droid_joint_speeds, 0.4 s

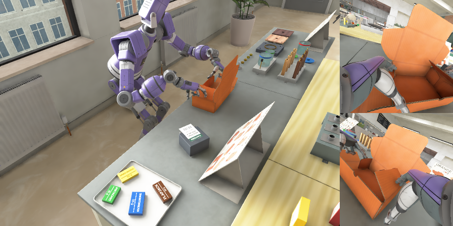R joints 49 41 -20 129 34 -66 28, 514 -139 96, 25 22 -94, 91 28 30, 96, tips 15 -9 124, 24 102 125, 6 102 126, -10 40 66. L joints 51 41 -18 105 72 -50 35, 552 128 80, -1 -79 -61, -100 2 -1, 96, tips 14 18 120, 24 -106 124, 6 -109 125, -10 -40 66. Torso joints 324. Base. Camera 970 -1257 925, -39 68 -62, 88 48 -3

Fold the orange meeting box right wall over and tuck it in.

[-0.09, 0.35, -0.02, -0.22, 0.61, 0.77, -0.81, 0.01, 0.000, 0.000, 0.000, -0.002, 0.001, 0.004, 0.000, 0.000, 0.000, 0.000, 0.000, 0.000, 0.00, 0.00, 0.00, 0.01, 0.00, 0.00, 0.00, 0.00, 0.000, 0.000, 0.000, 0.000, 0.006, 0.001, -0.005, -0.011, -0.001, 0.000, 0.000, 0.000, 0.000, 0.000, 0.000, 0.000]
